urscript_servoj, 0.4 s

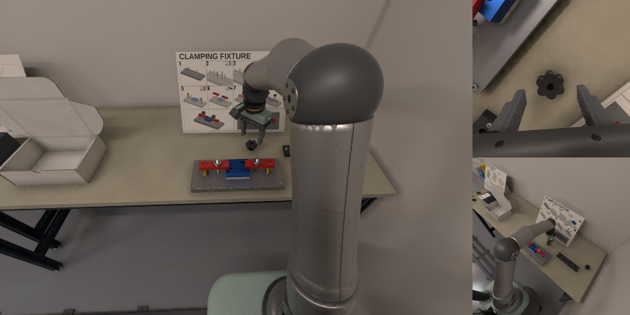R joints -13 21 -6 98 3 61 -132, 540 72 64, 0 0 -100, 66 75 0, 64. Torso joints 418. Camera 11 147 547, 66 -2 -75, -4 -100 0
servoj([-0.2286, 0.3714, -0.1099, 1.7081, 0.0485, 1.0666, -2.3120])
rq_move(107)
set_torso([0.418])

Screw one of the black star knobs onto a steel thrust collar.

servoj([-0.2275, 0.3746, -0.1084, 1.7234, 0.0471, 1.0425, -2.3100])
rq_move(121)
